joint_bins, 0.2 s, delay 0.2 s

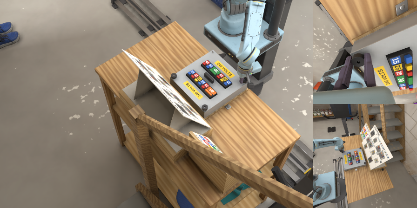R joints -66 28 -19 102 -5 61 130, 365 388 85, 0 0 -100, 97 -25 0, 25. Torso joints 452. Base. Camera 1253 1090 1613, -27 -47 -84, -81 59 -6

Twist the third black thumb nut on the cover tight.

128 128 128 128 128 128 129 128 128 128 128 128
